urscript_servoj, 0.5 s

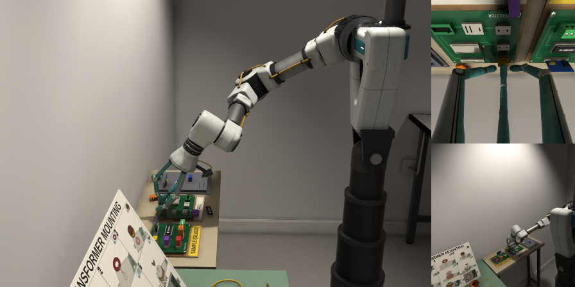R joints 59 28 -94 103 25 -75 28, 627 -23 847, 54 0 -84, 42 86 27, 35, tips 0 -25 199, 21 13 200, 20 -10 182. Torso joints 440. Base. Camera 401 1415 1537, 3 -94 -33, -100 -3 0
servoj([1.0290, 0.4812, -1.6461, 1.7984, 0.4307, -1.3156, 0.4814])
rq_move(204)
set_thumb([0.000, -0.025, 0.199])
set_index([0.021, 0.013, 0.200])
set_middle([0.020, -0.010, 0.182])
set_torso([0.440])
set_base([0.000, 0.000, 0.0000])

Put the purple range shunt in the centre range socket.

servoj([1.0448, 0.4926, -1.6295, 1.8468, 0.4412, -1.3575, 0.4804])
rq_move(207)
set_thumb([0.000, -0.025, 0.200])
set_index([0.022, 0.013, 0.200])
set_middle([0.017, -0.010, 0.181])
set_base([0.000, 0.000, 0.0001])
